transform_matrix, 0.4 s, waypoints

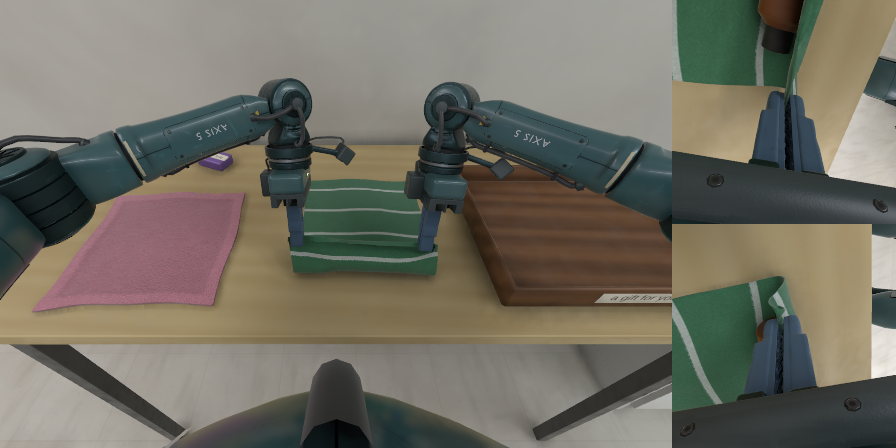R 454 -147 65, -35 6 -93, -94 1 35, 2. L 463 65 67, -36 -4 -93, -93 2 36, 2. Base. Head 0 45. Camera 111 0 445, 71 0 -70, 0 -100 0
right matrix: -0.029 -0.935 -0.353 0.454 -0.998 0.009 0.060 -0.147 -0.053 0.354 -0.934 0.065; gripper: 0.002
left matrix: -0.003 -0.934 -0.356 0.463 -0.999 0.017 -0.035 0.065 0.039 0.356 -0.934 0.067; gripper: 0.002
base: 0.000 0.000 0.000
head: 0.001 0.779

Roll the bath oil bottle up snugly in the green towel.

right matrix: -0.035 -0.885 -0.465 0.487 -0.998 0.008 0.060 -0.147 -0.049 0.466 -0.883 0.050; gripper: 0.000
left matrix: 0.007 -0.884 -0.468 0.496 -0.999 0.013 -0.040 0.064 0.041 0.467 -0.883 0.051; gripper: 0.000
head: 0.003 0.779
